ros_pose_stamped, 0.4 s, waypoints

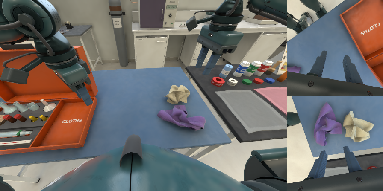R 411 -250 269, -1 -1 -100, 100 6 -1, 39. L 343 167 220, -2 1 -100, 71 71 -1, 38. Base. Head -5 46. Camera 110 -7 456, 69 -6 -72, -9 -100 0
right_pose: {position: {x: 0.4115, y: -0.2502, z: 0.2691}, orientation: {x: 0.687, y: 0.727, z: -0.007, w: 0.001}}
right_gripper: {position: 0.0390}
left_pose: {position: {x: 0.3434, y: 0.1667, z: 0.2200}, orientation: {x: -0.382, y: -0.924, z: 0.000, w: 0.012}}
left_gripper: {position: 0.0384}
base: {forward: 0.0000, left: 0.0000, turn_left: 0.000}
head: {pan: -0.087, tilt: 0.801}

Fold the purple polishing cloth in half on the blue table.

left_pose: {position: {x: 0.3667, y: 0.0910, z: 0.1987}, orientation: {x: -0.158, y: -0.985, z: -0.013, w: 0.071}}
base: {forward: -0.0001, left: 0.0001, turn_left: 0.000}
